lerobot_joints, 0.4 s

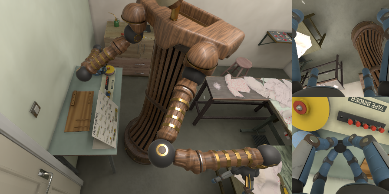R joints 17 56 117 113 -48 -83 -158, 129 -661 137, 0 0 -100, 95 30 0, 25, tips 0 -22 179, 22 0 179, 0 23 178, -23 0 179. L joints 15 83 87 125 -86 -97 20, 218 690 474, 0 0 -100, 94 -34 0, 195, tips 0 110 179, 110 0 179, 0 -110 179, -110 0 179. Torso joints 629. Base. Camera 734 451 1339, -48 -38 -79, -71 70 10
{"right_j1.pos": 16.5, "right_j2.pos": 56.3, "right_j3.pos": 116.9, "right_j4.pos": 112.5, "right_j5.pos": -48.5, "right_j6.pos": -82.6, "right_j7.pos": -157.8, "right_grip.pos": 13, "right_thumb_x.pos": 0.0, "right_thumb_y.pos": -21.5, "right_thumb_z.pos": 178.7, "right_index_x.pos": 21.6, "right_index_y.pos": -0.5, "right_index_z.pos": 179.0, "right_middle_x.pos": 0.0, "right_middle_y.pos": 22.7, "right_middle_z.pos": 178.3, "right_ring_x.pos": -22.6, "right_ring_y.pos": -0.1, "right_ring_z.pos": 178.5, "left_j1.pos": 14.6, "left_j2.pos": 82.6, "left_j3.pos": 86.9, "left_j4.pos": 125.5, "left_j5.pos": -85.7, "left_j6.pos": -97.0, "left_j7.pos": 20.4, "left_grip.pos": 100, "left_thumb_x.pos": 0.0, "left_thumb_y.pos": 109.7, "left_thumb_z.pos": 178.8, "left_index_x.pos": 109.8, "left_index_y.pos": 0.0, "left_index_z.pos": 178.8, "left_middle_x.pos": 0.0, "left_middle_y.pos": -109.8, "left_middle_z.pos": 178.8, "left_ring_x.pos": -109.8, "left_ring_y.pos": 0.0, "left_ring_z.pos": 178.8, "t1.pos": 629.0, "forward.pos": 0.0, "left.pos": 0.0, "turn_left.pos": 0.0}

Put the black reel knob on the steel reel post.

{"right_j1.pos": 27.3, "right_j2.pos": 48.7, "right_j3.pos": 108.9, "right_j4.pos": 108.8, "right_j5.pos": -45.3, "right_j6.pos": -89.1, "right_j7.pos": -164.3, "right_grip.pos": 5, "right_thumb_x.pos": 0.0, "right_thumb_y.pos": -12.8, "right_thumb_z.pos": 174.5, "right_index_x.pos": 7.8, "right_index_y.pos": -0.4, "right_index_z.pos": 171.8, "right_middle_x.pos": 0.0, "right_middle_y.pos": 10.4, "right_middle_z.pos": 171.8, "right_ring_x.pos": -8.8, "right_ring_y.pos": -0.1, "right_ring_z.pos": 171.6, "left_j1.pos": 14.6, "left_j2.pos": 82.6, "left_j3.pos": 86.8, "left_j4.pos": 125.4, "left_j5.pos": -85.7, "left_j6.pos": -97.0, "left_j7.pos": 20.5, "left_grip.pos": 100, "left_thumb_x.pos": 0.0, "left_thumb_y.pos": 109.7, "left_thumb_z.pos": 178.8, "left_index_x.pos": 109.8, "left_index_y.pos": 0.0, "left_index_z.pos": 178.8, "left_middle_x.pos": 0.0, "left_middle_y.pos": -109.8, "left_middle_z.pos": 178.8, "left_ring_x.pos": -109.8, "left_ring_y.pos": 0.0, "left_ring_z.pos": 178.8, "t1.pos": 628.1, "forward.pos": 0.0, "left.pos": -0.1, "turn_left.pos": 0.0}
